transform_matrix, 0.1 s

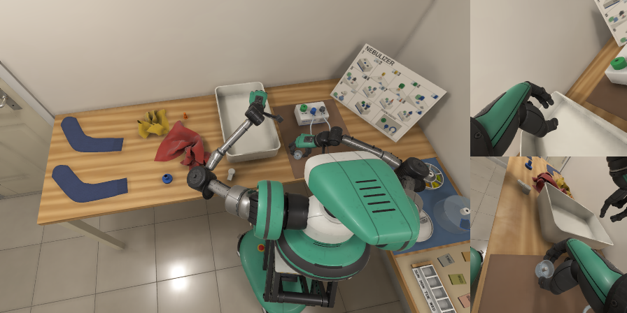R 416 37 898, 0 1 -100, 29 96 1, 34, tips 15 21 125, 24 70 126, 6 70 125, -10 41 66, -21 39 60. L 598 238 1021, 43 2 -90, -89 16 -42, 28, tips 16 -25 124, 23 -68 125, 7 -69 126, -10 -40 66, -21 -39 60. Base. Camera -221 299 1997, 47 3 -88, 9 -100 1
right matrix: -0.958 0.286 0.002 0.416 0.286 0.958 0.011 0.037 0.001 0.011 -1.000 0.898; gripper: 0.034; thumb: 0.015 0.021 0.125; index: 0.024 0.070 0.126; middle: 0.006 0.070 0.125; ring: -0.010 0.041 0.066; little: -0.021 0.039 0.060
left matrix: -0.134 -0.893 0.431 0.598 -0.987 0.158 0.020 0.238 -0.086 -0.422 -0.902 1.021; gripper: 0.028; thumb: 0.016 -0.025 0.124; index: 0.023 -0.068 0.125; middle: 0.007 -0.069 0.126; ring: -0.010 -0.040 0.066; little: -0.021 -0.039 0.060
base: 0.000 0.000 0.000

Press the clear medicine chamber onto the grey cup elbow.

right matrix: -0.958 0.286 0.002 0.416 0.286 0.958 0.010 0.037 0.001 0.011 -1.000 0.903; gripper: 0.018; thumb: 0.016 0.035 0.122; index: 0.023 0.065 0.125; middle: 0.007 0.065 0.123; ring: -0.010 0.041 0.063; little: -0.021 0.039 0.057
left thumb: 0.015 -0.025 0.124; index: 0.023 -0.069 0.125
